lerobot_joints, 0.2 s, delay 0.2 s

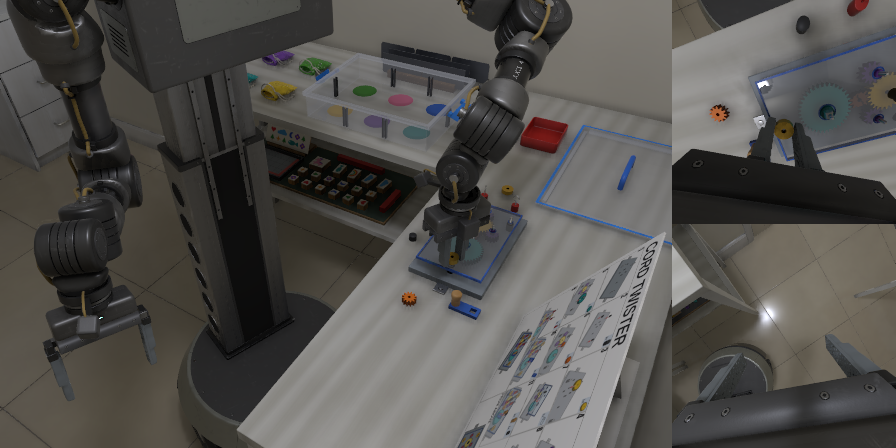R joints -12 -2 23 127 7 -100 -29, 333 -402 95, 23 -13 -97, -1 -99 13, 110. L joints 63 28 -97 94 -72 -25 143, 445 198 54, 0 1 -100, 19 98 1, 25. Torso joints 866. Base. Camera 954 -413 789, -63 44 -64, 60 80 -4
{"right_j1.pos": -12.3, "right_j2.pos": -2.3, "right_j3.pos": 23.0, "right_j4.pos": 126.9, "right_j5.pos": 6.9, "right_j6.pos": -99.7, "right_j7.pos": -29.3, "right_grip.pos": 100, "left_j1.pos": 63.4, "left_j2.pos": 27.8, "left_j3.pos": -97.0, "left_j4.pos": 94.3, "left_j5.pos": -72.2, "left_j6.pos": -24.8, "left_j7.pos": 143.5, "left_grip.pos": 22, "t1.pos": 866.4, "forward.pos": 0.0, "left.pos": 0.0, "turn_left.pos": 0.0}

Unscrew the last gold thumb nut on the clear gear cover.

{"right_j1.pos": -12.2, "right_j2.pos": -2.4, "right_j3.pos": 23.3, "right_j4.pos": 126.8, "right_j5.pos": 7.1, "right_j6.pos": -99.7, "right_j7.pos": -29.7, "right_grip.pos": 100, "left_j1.pos": 61.4, "left_j2.pos": 28.0, "left_j3.pos": -93.3, "left_j4.pos": 94.0, "left_j5.pos": -74.5, "left_j6.pos": -26.1, "left_j7.pos": 163.7, "left_grip.pos": 0, "t1.pos": 866.6, "forward.pos": 0.0, "left.pos": 0.0, "turn_left.pos": 0.0}
